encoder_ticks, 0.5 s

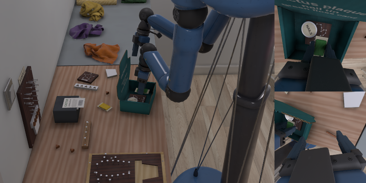R joints -5 14 96 17 -106 -45, 522 -116 158, 3 29 -96, 82 -55 -14, 94. L joints -35 3 97 -7 -95 55, 415 15 71, 13 6 -99, 35 -94 -1, 34. Torso joints 793. Base. Camera -461 1323 1173, 46 -67 -58, -83 -56 -1
1994,2210,3146,2244,837,1538,94,1648,2078,3151,1964,963,2672,34,793,0,0,2048

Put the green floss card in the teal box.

1995,2210,3145,2245,837,1537,94,1636,2101,3038,1972,1052,2712,33,793,0,0,2048
